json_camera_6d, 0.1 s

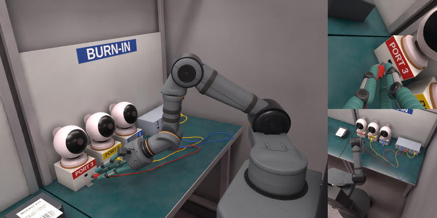R -230 235 898, -84 47 26, -53 -80 -27, 16. Base. Camera 593, -5 -93 -36
{"arm": {"position": [-0.230, 0.235, 0.898], "rotation": [-0.085, 0.365, -0.927, -0.531, -0.804, -0.268], "gripper": 0.016}, "base": [0.000, 0.000, 0.000]}

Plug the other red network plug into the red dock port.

{"arm": {"position": [-0.231, 0.235, 0.895], "rotation": [-0.261, 0.362, -0.895, -0.516, -0.836, -0.188], "gripper": 0.008}, "base": [0.000, 0.000, 0.000]}
